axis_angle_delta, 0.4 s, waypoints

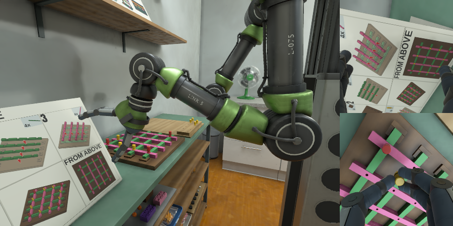R 620 -95 90, -6 -6 -100, -72 -69 9, 2, tips 0 -9 145, 12 11 146, -12 9 146. L 471 302 166, 81 17 -56, -55 -12 -83, 126, tips 0 75 145, 12 -74 147, -12 -74 147. Base. Camera 100 659 336, 40 -89 -21, -91 -41 0

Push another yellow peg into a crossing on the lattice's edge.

right position: 3.9 4.7 -1.1; rotation: -0.99 0.11 -0.10 0.3; gripper: 0.0; thumb: 0.0 0.7 -0.3; index: 0.0 -0.6 -0.2; middle: 0.0 -0.6 -0.3
left position: 0.0 0.0 0.0
base: 0.0 0.0 0.0
